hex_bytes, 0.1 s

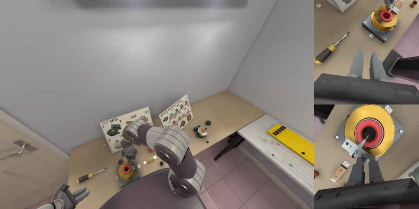R -194 846 284, -4 99 -13, -97 -1 23, 16. L -403 765 87, 35 78 51, 84 -1 -55, 20. Base. Camera 950, 0 69 73, 100 0 0

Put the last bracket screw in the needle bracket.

8047E97A6800800800C24800800800800800800C9F800800800
